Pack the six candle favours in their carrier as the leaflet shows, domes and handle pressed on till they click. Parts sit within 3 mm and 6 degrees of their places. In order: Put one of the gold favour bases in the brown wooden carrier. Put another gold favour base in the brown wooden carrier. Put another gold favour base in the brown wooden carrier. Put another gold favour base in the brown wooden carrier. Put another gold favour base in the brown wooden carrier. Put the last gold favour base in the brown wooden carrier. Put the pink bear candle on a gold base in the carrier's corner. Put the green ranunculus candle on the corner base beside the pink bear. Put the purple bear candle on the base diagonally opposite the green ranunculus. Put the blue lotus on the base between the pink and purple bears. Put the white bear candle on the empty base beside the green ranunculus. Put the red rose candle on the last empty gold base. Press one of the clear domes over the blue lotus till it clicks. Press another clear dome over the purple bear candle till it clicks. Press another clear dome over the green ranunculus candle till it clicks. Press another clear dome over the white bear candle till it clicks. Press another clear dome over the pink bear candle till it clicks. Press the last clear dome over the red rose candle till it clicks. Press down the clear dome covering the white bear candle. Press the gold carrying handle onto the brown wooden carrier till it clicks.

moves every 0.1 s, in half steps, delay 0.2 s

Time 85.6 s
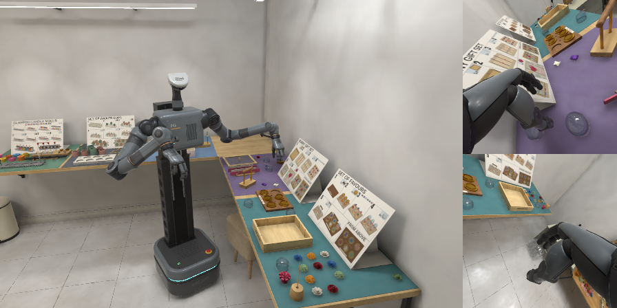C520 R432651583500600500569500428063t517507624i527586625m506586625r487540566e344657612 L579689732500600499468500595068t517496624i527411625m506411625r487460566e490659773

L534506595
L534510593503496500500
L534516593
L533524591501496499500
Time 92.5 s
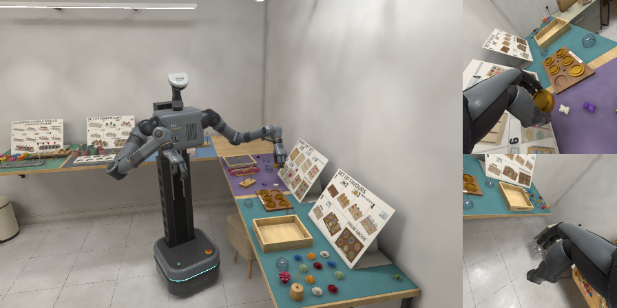C520 R432651583500600500569500428063t517507624i527586625m506586625r487540566e344657612 L572681677499600501474499597048t517485624i527419624m506421625r486457557e507660759

L479556414
L483566430499504501500
L487572447
L492566470499502499500
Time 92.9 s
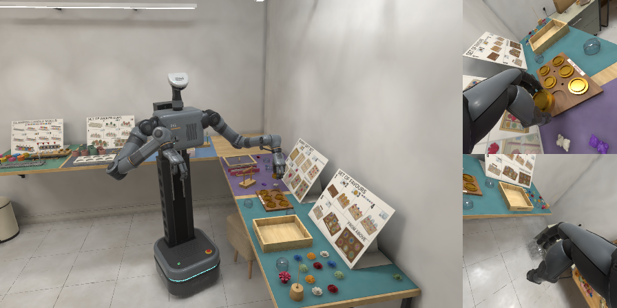C520 R432651583500600500569500428063t517507624i527586625m506586625r487540566e344657612 L567690657500600501476499597048t517485624i527419624m506421625r486457557e510663749

L495552488
L499528499
hold
L501500501
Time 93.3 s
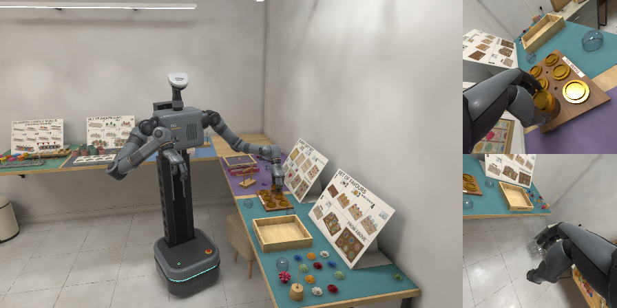C520 R432651583500600500569500428063t517507624i527586625m506586625r487540566e344657612 L565704649500600501478499598048t517485624i527419624m506421625r486457557e509667743

hold
L500502500500500497500
L499504501503500489500
L496508504505500479500
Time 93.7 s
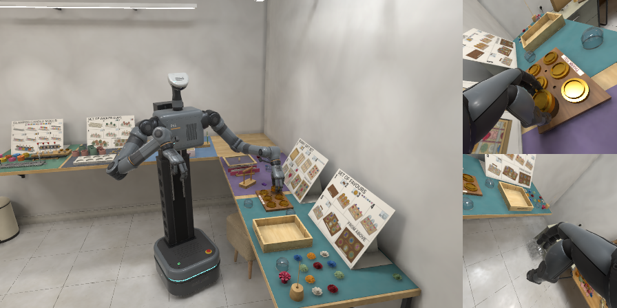C520 R432651583500600500569500428063t517507624i527586625m506586625r487540566e344657612 L565705649500600500478500598048t517485624i527419624m506421625r486457557e509667743

L496510504506500473500
L496510504506500473500
L496512501505500479500
L494512500502500485500
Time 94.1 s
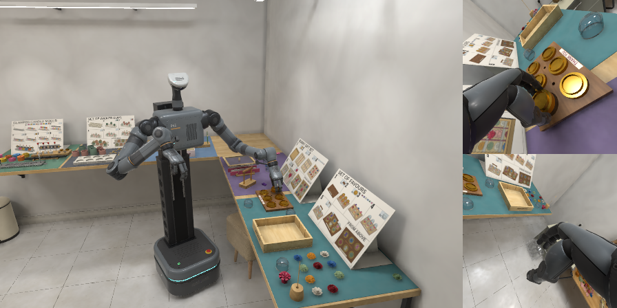C520 R432651583500600500569500428063t517507624i527586625m506586625r487540566e344657612 L565707649516599504478500598048t517485624i527419624m506421625r486457557e506668745

L493508498500502492500
L492504500500502500500
L499506501498500515500
L507508502494500529500
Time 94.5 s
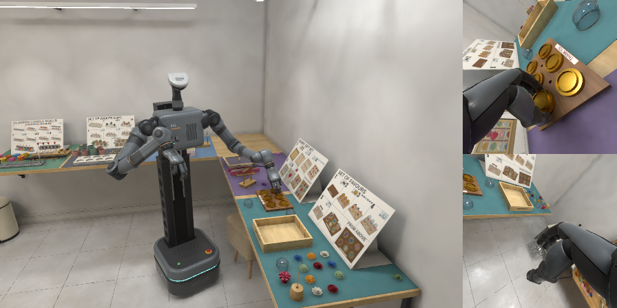C520 R432651583500600500569500428063t517507624i527586625m506586625r487540566e344657612 L564708649525597505479500598048t517485624i527419624m506421625r486457557e504669747

L510510502494500535500
L510510502495500531500t502490499i500506500m500505499
L507508502498500518500t501497500i500502500m500502500
Lt500501500i500499500m500499500
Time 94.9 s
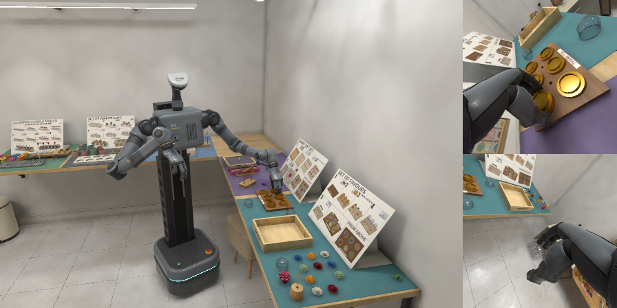C520 R432651583500600500569500428063t517507624i527586625m506586625r487540566e344657612 L565709649505600501479501598048t517485623i527419624m506421625r486457557e507668746

Li500499500m500498500
L501506501501500501500t499502500i500498500m500497500
Lt500502500i500497500m500497500
L500506500t500506500i501494500m500493500r500501501
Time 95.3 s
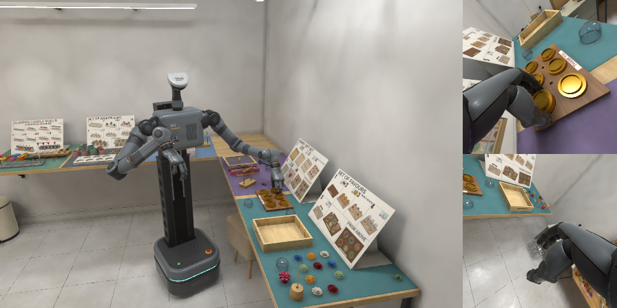C520 R432651583500600500569500428063t517507624i527586625m506586625r487540566e344657612 L565709649500600500479500598051t517487624i527418624m506420624r486457557e508667744

Lt500507500i501493500m500493500r500501505
Li501493500m500493500
Lm500495501r500501505
Lt499500500i500495500m500496501r500501505
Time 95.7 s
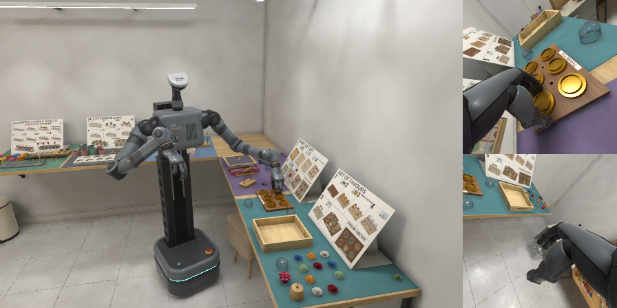C520 R432651583500600500569500428063t517507624i527586625m506586625r487540566e344657612 L565709650500600500479500598061t517492624i527414624m506415624r487458560e508667744

Lt500499500
Lr500501503
Lt500499500m500497501
Li500498500r500500501
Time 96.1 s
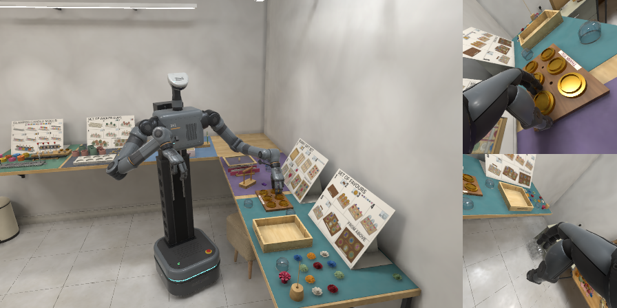C520 R432651583500600500569500428063t517507624i527586625m506586625r487540566e344657612 L565709650500600500479500598065t517493624i527411625m506413624r487460566e508667744

L501504499
L501490499
L500474500500496500500m500498501
L502446509500486500500i500499500m500501500
L504430523500476500500i500501500m500503500
L507426547500468500500i500504500
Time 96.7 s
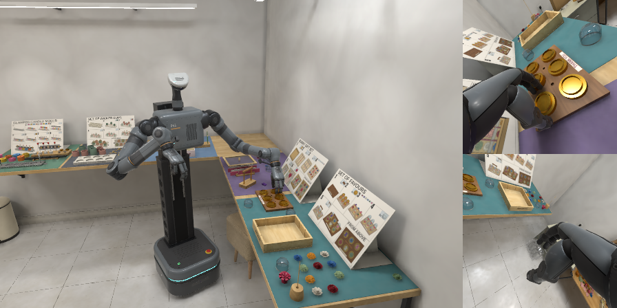C520 R432651583500600500569500428063t517507624i527586625m506586625r487540566e344657612 L565707650500600500478500598066t517493624i527410625m506411625r487460567e508667745

L510436569501464501500e477500537
L514450582501462501500
L515462589500462500500
L517472594500462500500
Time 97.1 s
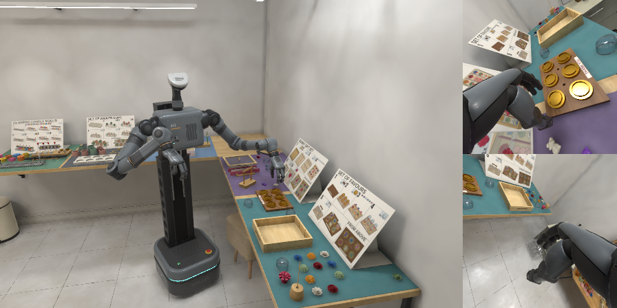C520 R432651583500600500569500428063t517507624i527586625m506586625r487540566e344657612 L566692659500600500457500590063t517493624i527413625m506413625r487460567e506666751

L516480596501462501500
L516484599503462500500
L517488597501464499500
L517494597500464500500
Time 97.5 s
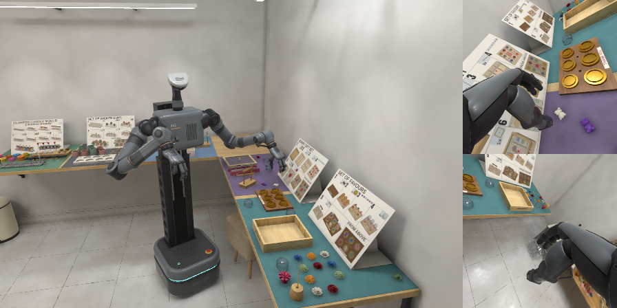C520 R432651583500600500569500428063t517507624i527586625m506586625r487540566e344657612 L570685679500600499433501574063t517493624i527414625m506414625r487460567e497666760

L516496599501462501500
L516498599503462500500
L516500599503464500500
L516502599500464500500
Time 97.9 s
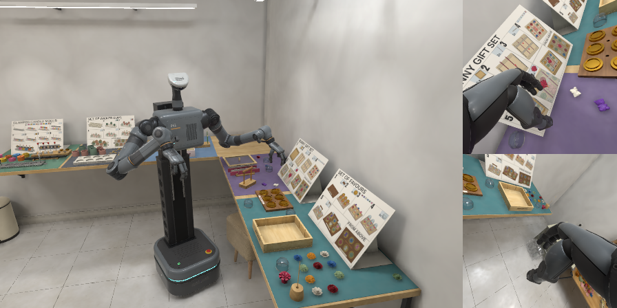C520 R432651583500600500569500428063t517507624i527586625m506586625r487540566e344657612 L574683701500600499415500552063t517493624i527414625m506414625r487460567e487666767

L517504597500462500500
L517506597503462500500
L517506597503464500500
L514508597500464500500
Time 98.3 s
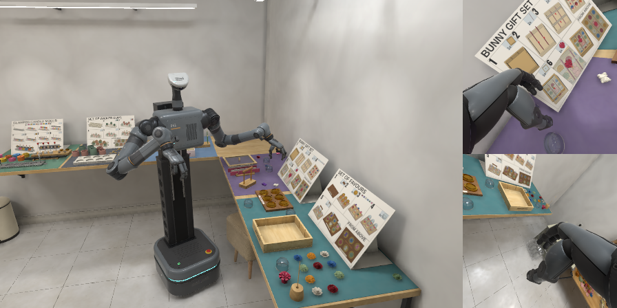C520 R432651583500600500569500428063t517507624i527586625m506586625r487540566e344657612 L577684722500600499403500526063t517493624i527414625m506414625r487460567e480667770

L514510597500462500500
L517510597501462499500
L517510597501462499500
L516514596501462499500
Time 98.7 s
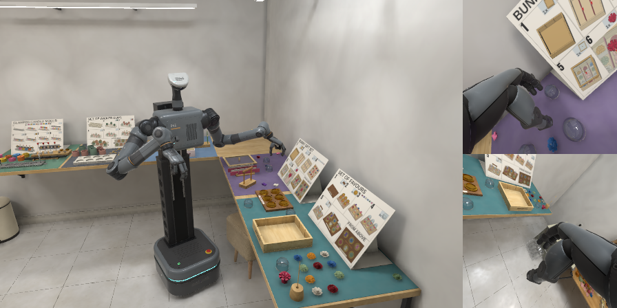C520 R432651583500600500569500428063t517507624i527586625m506586625r487540566e344657612 L581686744500600499400500498063t517493624i527414625m506414625r487460567e476667770

L514516594500464500500
L516516596500464500500
L516516596503462500500
L517518594503462500500
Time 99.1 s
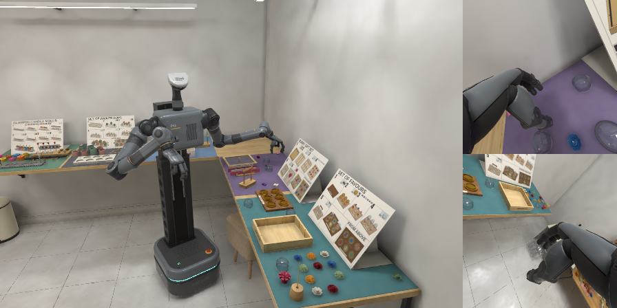C520 R432651583500600500569500428063t517507624i527586625m506586625r487540566e344657612 L585688765500600499405500470063t517493624i527414625m506414625r487460567e476667770

L516520593501464499500e522492504
L516522593501462499500e524490503
L516524593501462499500
L516528593500462500500
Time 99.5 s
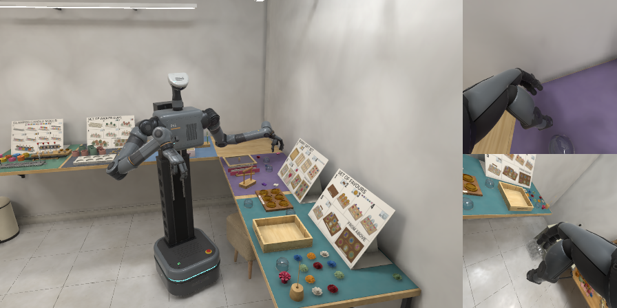C520 R432651583500600500569500428063t517507624i527586625m506586625r487540566e344657612 L588693786500600499417499444063t517493624i527414625m506414625r487460567e480666770

L516530590501464499500
L515532583501466499500
L513534572501468499500
L510534553501474499500
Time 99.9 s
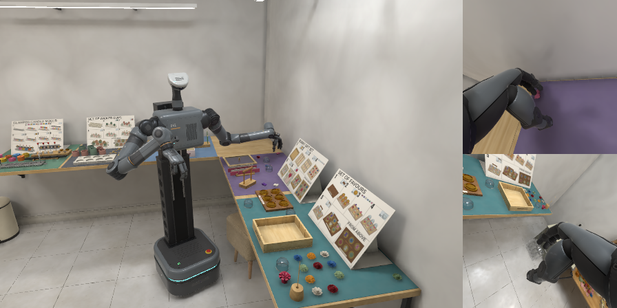C520 R432651583500600500569500428063t517507624i527586625m506586625r487540566e344657612 L592699807500600499436499423063t517493624i527414625m506414625r487460567e488663770

L507532532501482499500
L504518513503490500500
L503504503
hold
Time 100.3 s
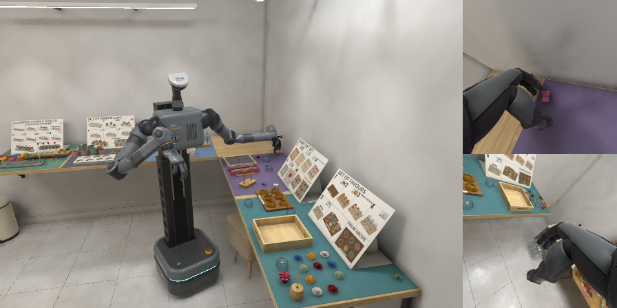C520 R432651583500600500569500428063t517507624i527586625m506586625r487540566e344657612 L594706819500600499452499412063t517493624i527414625m506414625r487460567e496661768

hold
hold
Lt500502501i500498501m500505498
Lt500508501i501491501m500519490
Lt500515499i501486500m500538471
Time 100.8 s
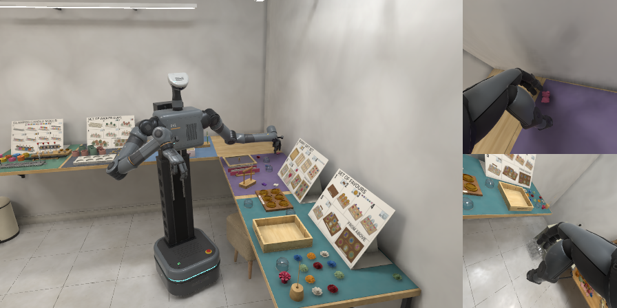C520 R432651583500600500569500428063t517507624i527586625m506586625r487540566e344657612 L594707819500600500454500411063t517493624i527414625m506414625r487460567e497660768

Lt500517498i501485499m500536456
Li501490498m500522462
hold
Lm500501492
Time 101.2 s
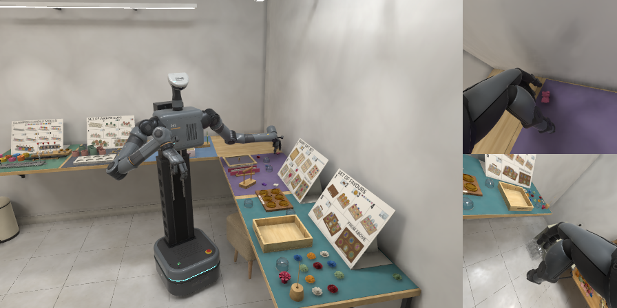C520 R432651583500600500569500428063t517507624i527586625m506586625r487540566e344657612 L594707819500600500454500411065t516506623i529399625m506450597r487460567e497660768

hold
Lm500500499
hold
hold
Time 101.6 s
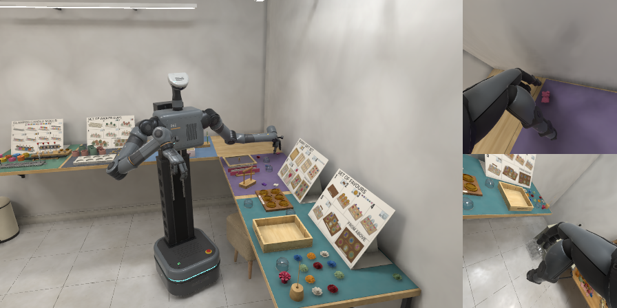C520 R432651583500600500569500428063t517507624i527586625m506586625r487540566e344657612 L594707819500600500454500411069t516512622i529397625m506456575r487460567e496660768

L493496517t501490502i500503501
L488492535t500485501i499508500
L486498542499500499500t500484497i499511500
L489504539t500488493i499510498
L492504524t500488486i499509492
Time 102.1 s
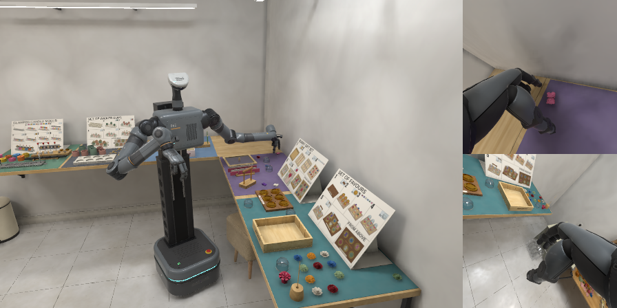C520 R432651583500600500569500428063t517507624i527586625m506586625r487540566e344657612 L592706824500600500454500411055t517501624i528404626m506456575r487460567e496660769

Lt500488487i499512486
L500500500t500493492i499511486
Lt501497496i500505492
Lt501498499i500503497
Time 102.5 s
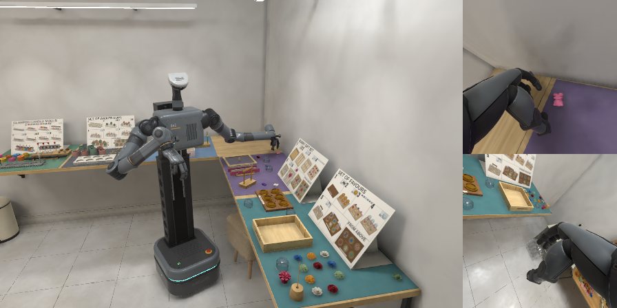C520 R432651583500600500569500428063t517507624i527586625m506586625r487540566e344657612 L591707828500600500454500411031t517485610i527419615m506456575r487460567e496658771

L501500499t500497499i500500501
L510498494501504501500t500499500i500501499
L520494490501506501500t500499500
L525498489500508500500t500497499i500503498m500500498r500500498
L525502489500508500500t500501500i500501500m500499500r500500501
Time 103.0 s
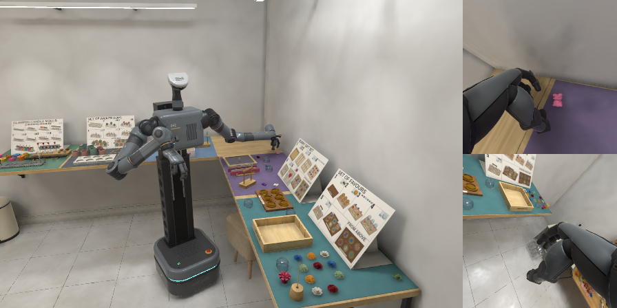C520 R432651583500600500569500428063t517507624i527586625m506586625r487540566e344657612 L592707828500600500453500412026t517482608i527423610m506456575r487460567e497658770

L515502492t500501500i500501500m500500501r500500501
Lm500500501r500500501
hold
L499500501
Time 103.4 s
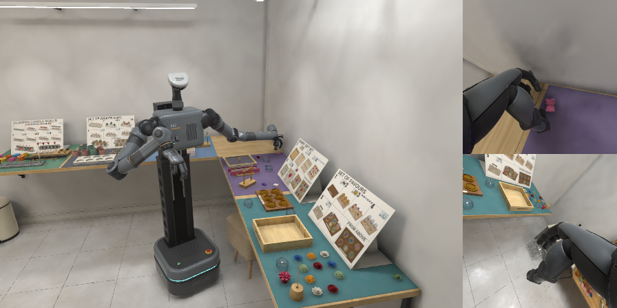C520 R432651583500600500569500428063t517507624i527586625m506586625r487540566e344657612 L597707826500600500448500414025t517482607i527425609m506456575r487460567e500656769

L500502500
L500506500
L499514499500502500500
L496524498
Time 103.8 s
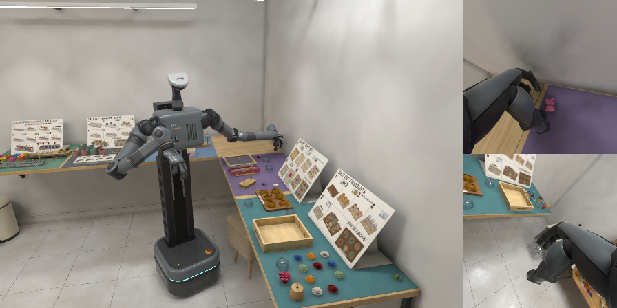C520 R432651583500600500569500428063t517507624i527586625m506586625r487540566e344657612 L597707826500600500449500414025t517482608i527425609m506456575r487460567e500656769

L497532500
L499536499
L500532500
L500520500
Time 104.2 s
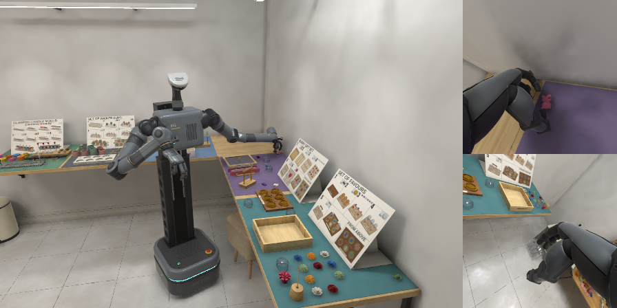C520 R432651583500600500569500428063t517507624i527586625m506586625r487540566e344657612 L596713826500600500448500415025t517482608i527425609m506456575r487460567e501657768

hold
hold
hold
L500502500
L500508500
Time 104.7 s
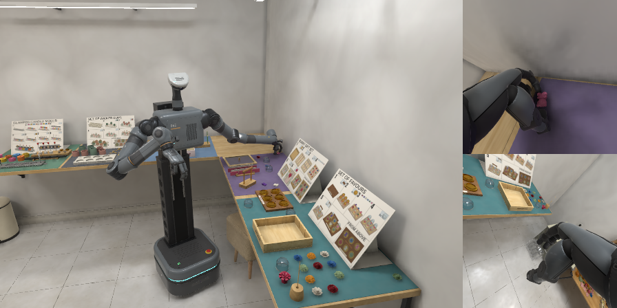C520 R432651583500600500569500428063t517507624i527586625m506586625r487540566e344657612 L596716826500600500448500415025t517482608i527425609m506456575r487460567e501658767

L500510500
L500510500
L500500500
hold
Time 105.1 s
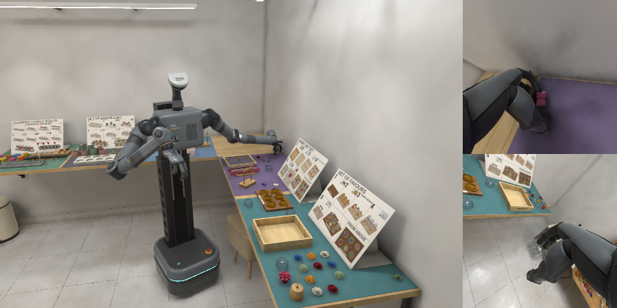C520 R432651583500600500569500428063t517507624i527586625m506586625r487540566e344657612 L596717826500600500448500415025t517482608i527425609m506456575r487460567e502658767

L500500500
hold
hold
hold
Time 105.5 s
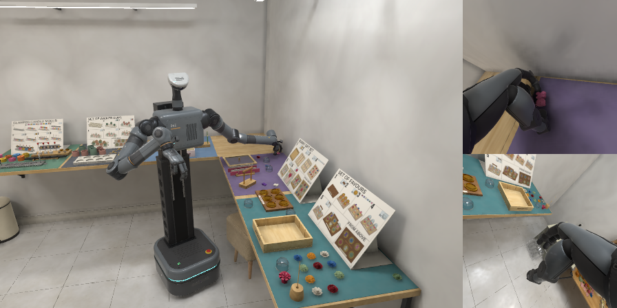C520 R432651583500600500569500428063t517507624i527586625m506586625r487540566e344657612 L596717826500600500448500415025t517482607i527425609m506456575r487460567e502658767

Lt500497500i500502500
Lt500492500i499508500
Lt500488500i499512500
Li499512500
Lt500498500i500502500
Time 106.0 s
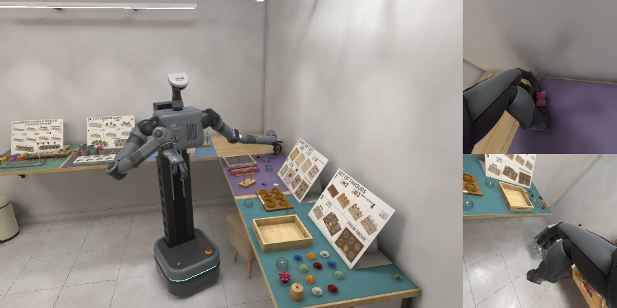C520 R432651583500600500569500428063t517507624i527586625m506586625r487540566e344657612 L596717826500600500448500415019t517478608i526430609m506456575r487460567e502658767

Lt501503499i500501498m500500499r500500499
Lt501501498i500502497m500500497r500500497
hold
Lt500496499i499504499m500500497r500500497
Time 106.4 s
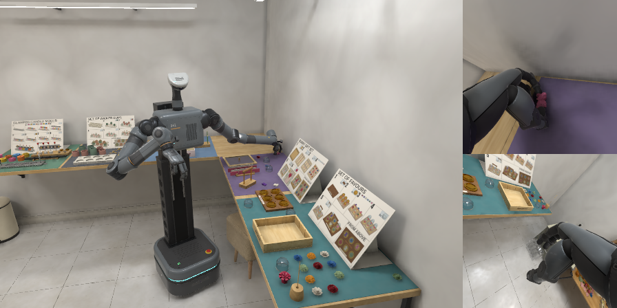C520 R432651583500600500569500428063t517507624i527586625m506586625r487540566e344657612 L596717826500600500448500415016t517477608i526433609m506456575r487460566e502658767

Li500504500m500500497r500500497
Lm500500497r500500497
Lm500500497r500500497
Lm500500497r500500497
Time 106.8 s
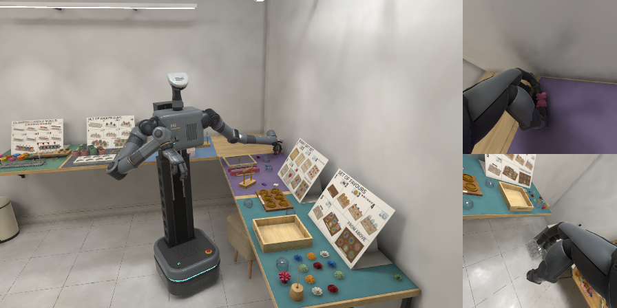C520 R432651583500600500569500428063t517507624i527586625m506586625r487540566e344657612 L596717825500600500448500415015t517476607i526433609m506456570r487460562e502658767

L500498500m500500497r500499498
L497486500499504499500
L493470501499510499500
L487454501500518500500m500499498r500499499
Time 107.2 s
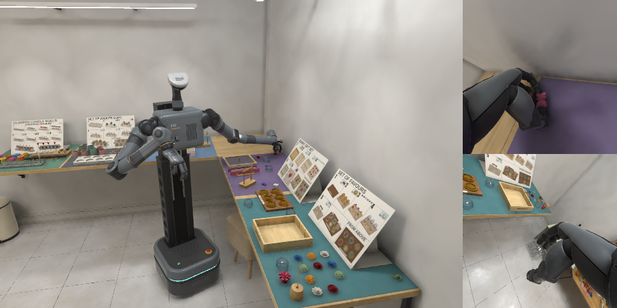C520 R432651583500600500569500428063t517507624i527586625m506586625r487540566e344657612 L596717825500600500447500415015t517476608i526433609m506456567r487459559e502658767

L482442498500526500500
L478434490500532500500
L476430482500536500500
L475432474500536500500
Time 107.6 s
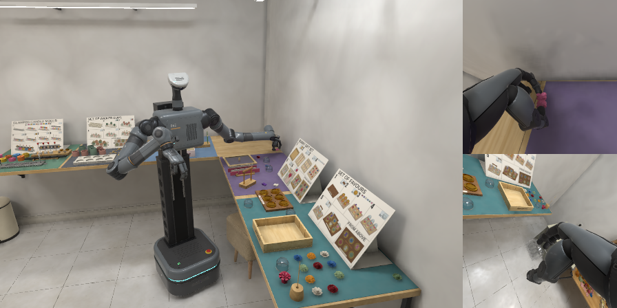C520 R432651583500600500569500428063t517507624i527586625m506586625r487540566e344657612 L593706825500600500435500424015t517476608i526433609m506455565r487458558e494659771

L475436469500536500500
L475438463499536501500
L477440459499536501500
L477444453499536501500
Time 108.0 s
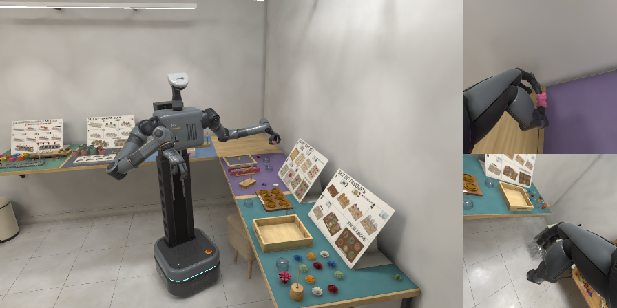C520 R432651583500600500569500428063t517507624i527586625m506586625r487540566e344657612 L587692819501600501417501444015t517476608i526433609m506455565r487458558e483658777

L477446451499536501500e468484521
L478448448497536500500
L481450445497536500500
L483454442499536501500
